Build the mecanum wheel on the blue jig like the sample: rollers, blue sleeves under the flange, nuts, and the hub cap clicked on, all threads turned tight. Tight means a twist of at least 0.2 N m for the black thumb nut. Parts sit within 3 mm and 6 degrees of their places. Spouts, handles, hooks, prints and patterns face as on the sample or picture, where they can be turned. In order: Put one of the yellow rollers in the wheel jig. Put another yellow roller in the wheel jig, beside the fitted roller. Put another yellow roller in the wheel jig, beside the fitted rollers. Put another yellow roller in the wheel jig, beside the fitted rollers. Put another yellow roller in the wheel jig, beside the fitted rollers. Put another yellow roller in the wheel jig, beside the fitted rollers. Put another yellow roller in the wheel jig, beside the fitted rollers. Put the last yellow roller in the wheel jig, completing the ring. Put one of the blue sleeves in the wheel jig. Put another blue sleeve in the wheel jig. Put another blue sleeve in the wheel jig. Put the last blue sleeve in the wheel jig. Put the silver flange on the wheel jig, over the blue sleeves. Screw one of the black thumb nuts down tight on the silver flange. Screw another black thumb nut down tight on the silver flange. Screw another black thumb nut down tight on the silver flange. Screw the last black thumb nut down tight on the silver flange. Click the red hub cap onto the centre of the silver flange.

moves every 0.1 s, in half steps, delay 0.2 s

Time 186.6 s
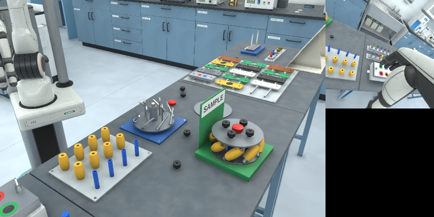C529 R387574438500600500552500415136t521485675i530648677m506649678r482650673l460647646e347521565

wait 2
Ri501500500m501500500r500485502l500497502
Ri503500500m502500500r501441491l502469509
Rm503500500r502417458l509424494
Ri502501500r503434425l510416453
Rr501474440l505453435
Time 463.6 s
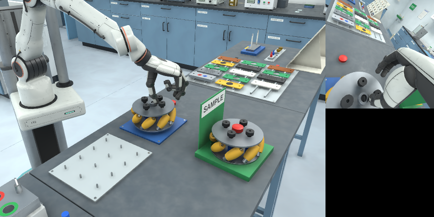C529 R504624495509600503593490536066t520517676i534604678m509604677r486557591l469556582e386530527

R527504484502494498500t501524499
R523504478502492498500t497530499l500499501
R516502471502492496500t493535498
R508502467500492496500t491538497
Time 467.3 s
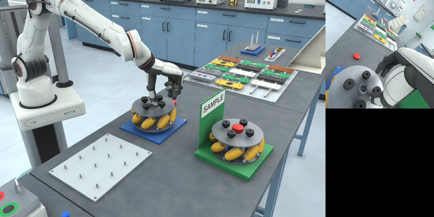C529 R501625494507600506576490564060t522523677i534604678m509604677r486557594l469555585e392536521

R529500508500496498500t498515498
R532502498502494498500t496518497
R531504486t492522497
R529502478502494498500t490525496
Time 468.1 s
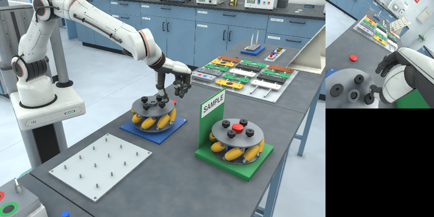C529 R509624494506600507573491568040t525542674i534604678m509604677r486557594l469555585e399541518

R468498500500494500500t501483503
R464500508t504482503
R465500520500498502500t509483503
R472502530502496502500t513490502
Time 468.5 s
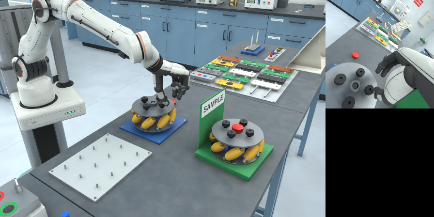C529 R505624491508599507569489571044t514539674i534604678m509604677r486557594l469555585e398541516

R488496535t512498501
R500492532502498500500t507503500
R510494525500496500500t501505500
R519502519500496500500t496506499
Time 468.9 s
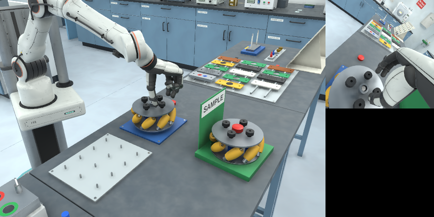C529 R500624496507599508567490573063t524520677i534604678m509604677r486557594l469555585e394538519

R526504506500496500500t496509499
R530504492500496500500t494513499
R527504480502496498500t491517499
R524504474502494498500t489519499
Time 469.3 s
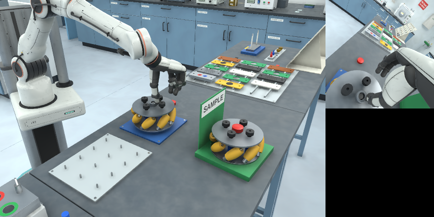C529 R503624499506600507566491575066t529517677i534604678m509604677r486557594l469555585e397539520

R516504469502492496500t485521498
R510504467502490496500t480521498
R500504470t474521498
R492506476502490498500t471518498
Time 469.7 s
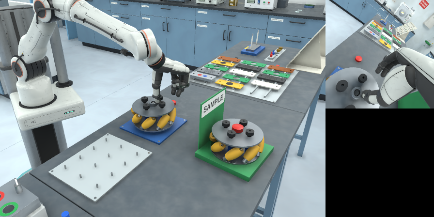C529 R506624496505600508565491575063t543520677i534604678m509604677r486557594l469555585e400543517

R485506487500488498500t468515498
R482504497t468510498
R484502507498490496500t469505498
R487498515500490496500t470503497
